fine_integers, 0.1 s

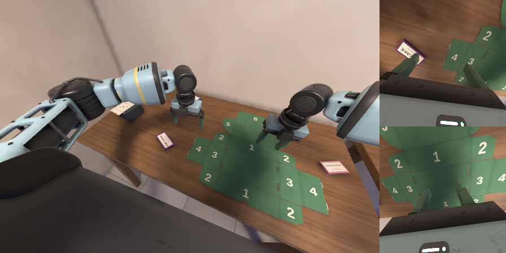R 538 -162 136, 0 7 -100, 0 -100 -7, 60. L 536 167 130, -1 -5 -100, -1 -100 5, 110. Base. Head 20 48. Camera 174 27 542, 63 23 -74, 34 -94 0
53824,-16243,13560,-30749,-2,-1,6017,53568,16693,13026,30918,-130,-74,11000,0,0,0,3487,8364

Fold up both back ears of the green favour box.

53765,-16224,13609,-30756,-4,-5,6017,53519,16694,13057,30912,-130,-62,11000,93,-3060,-214,3483,8364
